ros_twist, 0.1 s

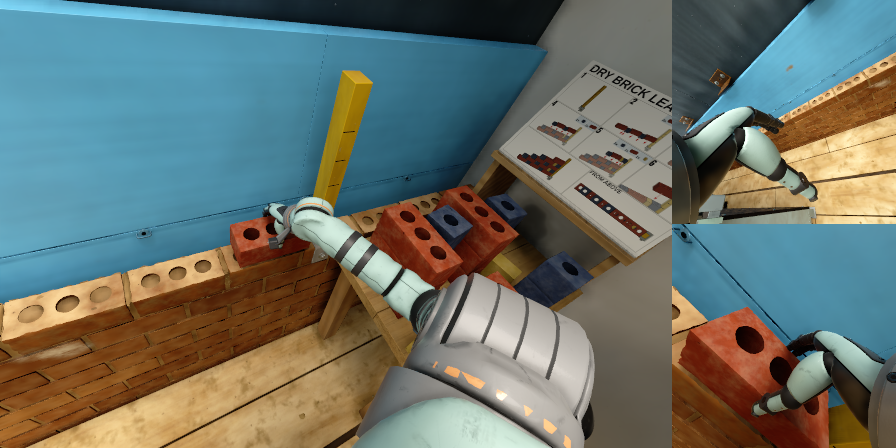R 504 -472 646, 14 -3 -99, 91 -38 14, 80, tips 15 -5 104, 17 88 103, 3 88 106. L 319 455 1121, 0 0 -100, -100 0 0, 81, tips 13 10 103, 18 -89 104, 3 -90 105. Base. Head -55 38. Camera 184 -73 1244, 27 -64 -72, -79 -57 22

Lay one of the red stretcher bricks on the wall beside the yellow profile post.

right_twist: {linear: {x: -0.001, y: -0.003, z: -0.003}, angular: {x: 0.00, y: 0.00, z: 0.00}}
right_gripper: {position: 0.065}
right_thumb: {thumb_x: 0.000, thumb_y: 0.000, thumb_z: 0.000}
right_index: {index_x: 0.000, index_y: 0.000, index_z: 0.000}
right_middle: {middle_x: 0.000, middle_y: 0.000, middle_z: 0.000}
left_twist: {linear: {x: 0.000, y: 0.000, z: 0.000}, angular: {x: 0.00, y: 0.00, z: 0.00}}
left_gripper: {position: 0.081}
left_thumb: {thumb_x: 0.000, thumb_y: 0.000, thumb_z: 0.000}
left_index: {index_x: 0.000, index_y: 0.000, index_z: 0.000}
left_middle: {middle_x: 0.000, middle_y: 0.000, middle_z: 0.000}
cmd_vel: {linear: {x: 0.000, y: 0.000}, angular: {z: 0.00}}
head: {pan: 0.00, tilt: 0.00}
